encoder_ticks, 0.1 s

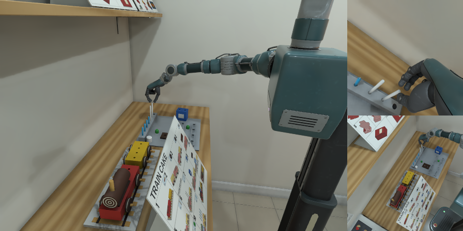R joints 70 53 -78 53 96 -39 -18, 699 -409 151, 8 2 -100, 98 20 8, 11, tips 15 34 124, 24 60 125, 6 60 125, -10 40 66, -22 39 60. Torso joints 795. Base. Camera 191 674 615, 29 -86 -43, -94 -33 3
2842,2650,1156,2655,3136,1607,1838,11,15,34,124,24,60,125,6,60,125,-10,40,66,-22,39,60,795,0,0,2048

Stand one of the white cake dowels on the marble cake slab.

2814,2630,1168,2623,3149,1626,1809,11,15,34,124,24,60,125,6,60,125,-10,40,66,-21,39,60,795,0,0,2048
